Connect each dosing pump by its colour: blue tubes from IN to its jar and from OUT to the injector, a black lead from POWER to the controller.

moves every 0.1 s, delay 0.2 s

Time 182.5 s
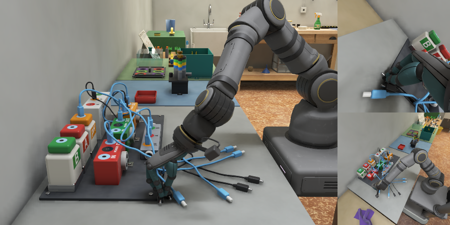C519 R498592398500600500400500500000t512534605i518541605m503541605e561505458

R500500478
R500500484
R499498491t500503499i500501500
R500494497
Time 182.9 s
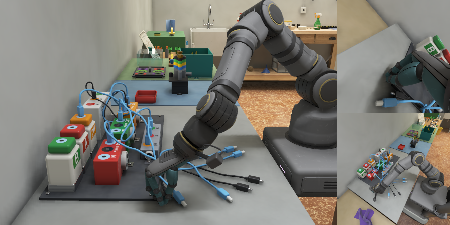C519 R498592391500600500400500501000t512534605i519541605m503541605e559508454

R500490500
R500491501
R500494501
Rt501504499
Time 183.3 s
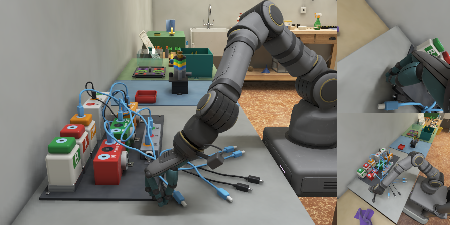C519 R499590390500600500400500500000t512534605i518541605m503541605e559507454

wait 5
Rt500503499
hold
hold
R500493501499499501500t501500499i500504501m500503500
R500485502498498502500t500492500i501512502m500511501
